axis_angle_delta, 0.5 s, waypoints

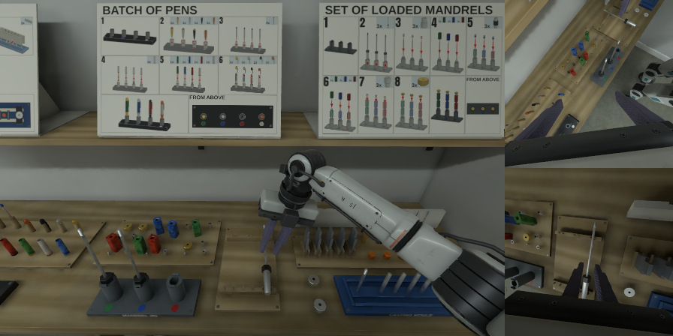R 557 -11 884, -2 25 -97, 6 -96 -25, 26. L 399 483 1098, 25 -24 -94, -70 -72 0, 128. Base. Head 4 31. Camera 160 6 1366, 85 6 -52, 7 -100 0

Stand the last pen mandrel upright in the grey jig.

right position: 0.0 0.8 -3.1; rotation: 0.46 -0.86 0.24 0.1
left position: 0.0 0.0 0.0
